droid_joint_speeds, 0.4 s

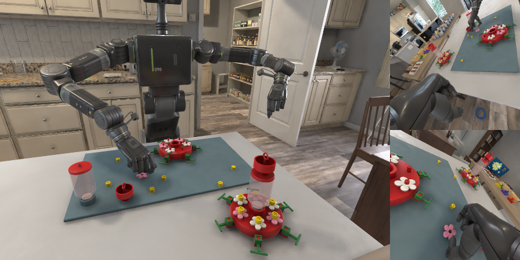R joints 68 47 -90 88 78 -36 -4, 520 -180 32, -1 0 -100, 70 72 0, 24, tips 16 20 106, 16 74 107, 6 44 74, -10 40 66, -21 39 60. L joints 36 85 -41 100 108 -55 -40, 412 413 164, 0 -1 -100, -70 71 -1, 16, tips 15 -25 125, 15 -69 125, 6 -43 74, -10 -41 65, -22 -39 60. Torso joints 330. Base. Camera 1160 -195 462, -87 29 -39, 31 95 2

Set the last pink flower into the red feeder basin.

[-0.02, -0.01, 0.00, -0.01, 0.00, 0.02, -0.01, 0.74, 0.000, -0.004, 0.001, 0.000, 0.005, 0.000, 0.000, 0.000, 0.000, 0.000, 0.000, 0.000, 0.000, 0.000, 0.000, 0.00, 0.00, 0.00, 0.00, 0.00, 0.00, 0.00, 0.83, 0.000, 0.000, 0.000, 0.000, 0.000, 0.000, 0.000, 0.000, 0.000, 0.000, 0.000, 0.000, 0.000, 0.000, 0.000, 0.000, 0.000, 0.000, 0.000]
